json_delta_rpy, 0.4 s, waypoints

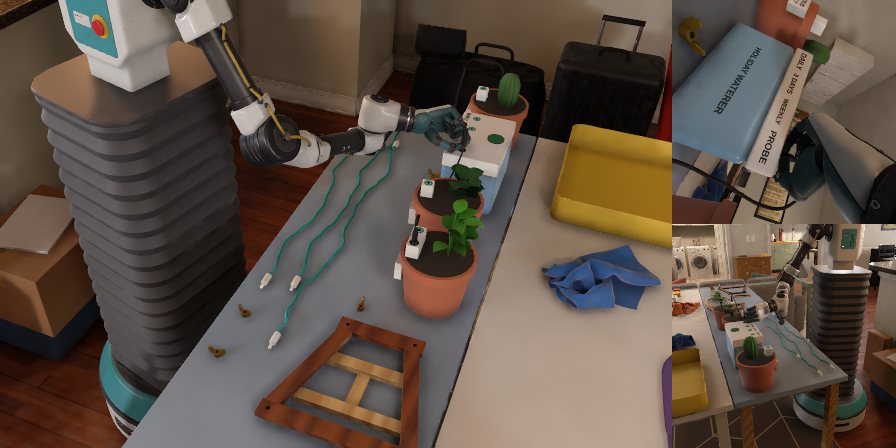R 394 -588 962, -7 -96 -27, 99 -9 7, 0, tips 16 35 105, 19 54 108, 7 45 62, -10 43 56, -22 42 51. Base. Camera -884 -1167 1844, 62 46 -63, 61 -79 2

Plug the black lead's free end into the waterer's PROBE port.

{"arm": {"position": {"x": 0.8, "y": -0.7, "z": 3.9}, "rotation": {"roll": 0.1, "pitch": 0.3, "yaw": -0.1}, "thumb": {"thumb_x": 5.1, "thumb_y": 23.6, "thumb_z": -16.9}, "index": {"index_x": 7.1, "index_y": -26.3, "index_z": -25.0}, "middle": {"middle_x": 0.0, "middle_y": 0.8, "middle_z": -0.6}, "ring": {"ring_x": -0.1, "ring_y": 0.0, "ring_z": -0.1}, "little": {"little_x": -0.2, "little_y": 0.9, "little_z": 0.1}}}
